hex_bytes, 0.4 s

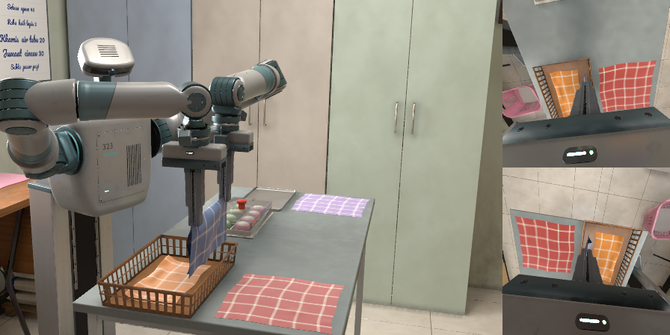R -114 370 1176, 1 100 2, -96 0 26, 2. L -60 369 1375, -1 100 -2, 96 1 -27, 2. Base. Camera 569, 0 21 98, 100 -2 0

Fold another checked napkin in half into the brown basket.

81F8157FC800800800F997D37E77FF800800800F90800800800
